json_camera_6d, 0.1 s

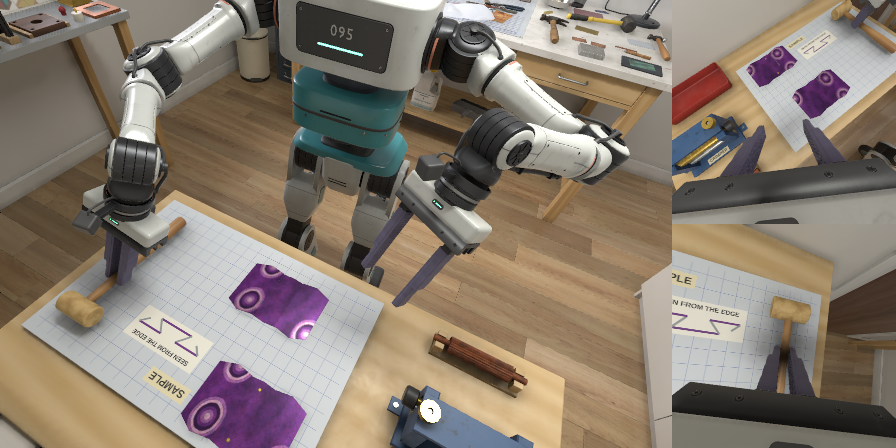R -403 92 654, -43 71 56, -83 -55 5, 15. L 78 87 557, -49 75 45, -54 -66 52, 70. Base. Camera 1491, 9 -65 -75
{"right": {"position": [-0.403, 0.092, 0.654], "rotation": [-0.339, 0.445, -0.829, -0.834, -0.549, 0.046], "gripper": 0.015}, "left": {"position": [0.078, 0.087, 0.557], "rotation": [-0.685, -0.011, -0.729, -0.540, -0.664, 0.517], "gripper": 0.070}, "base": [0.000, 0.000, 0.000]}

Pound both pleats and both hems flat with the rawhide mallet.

{"right": {"position": [-0.404, 0.098, 0.661], "rotation": [-0.334, 0.446, -0.830, -0.835, -0.548, 0.042], "gripper": 0.000}, "left": {"position": [0.079, 0.087, 0.557], "rotation": [-0.685, -0.011, -0.729, -0.540, -0.664, 0.517], "gripper": 0.070}, "base": [0.000, 0.000, 0.000]}
